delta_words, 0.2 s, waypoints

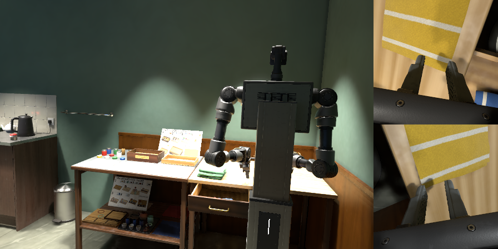R 686 559 1740, 1 89 46, 23 -45 86, 28. L 458 558 1802, 26 89 39, -19 44 -88, 33. Base. Camera 1423, 0 12 99, 100 -3 0

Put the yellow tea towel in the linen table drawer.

R right 11 up 4 away 2 tipaway 0 open 1 L right 12 up 4 away 5 tipnear 3 ccw 1 tipright 6 open 3 B500500500
